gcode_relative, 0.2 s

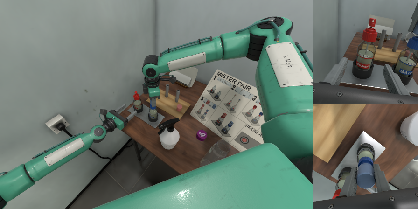R 565 -149 160, 0 0 -100, -99 12 0, 31. L 617 -22 82, 58 -80 -13, -81 -59 0, 73. Base. Head -18 49. Camera 130 -24 668, 62 -20 -76, -31 -95 0

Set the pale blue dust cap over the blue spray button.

T1 G91 G1 X0.1 Y0.0 Z-7.8 A0.0 B0.0 C0.0 S25.5
